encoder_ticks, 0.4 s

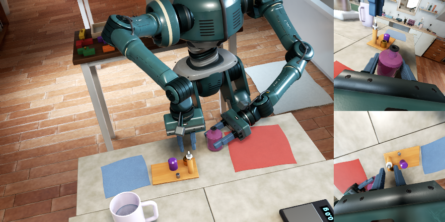R joints -58 138 39 77 -59 70 -145, 538 -350 120, 0 1 -100, -28 -96 -1, 25. L joints 58 3 -83 67 -51 25 -75, 466 -232 38, 3 -97 -26, -100 -3 0, 54. Torso joints 431. Base. Camera 1345 -633 904, -77 23 -60, 37 92 -13
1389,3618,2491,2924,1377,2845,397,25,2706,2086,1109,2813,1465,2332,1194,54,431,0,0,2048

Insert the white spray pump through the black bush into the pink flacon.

1371,3619,2486,2927,1372,2823,400,25,2706,2086,1109,2813,1465,2332,1194,44,431,0,0,2048
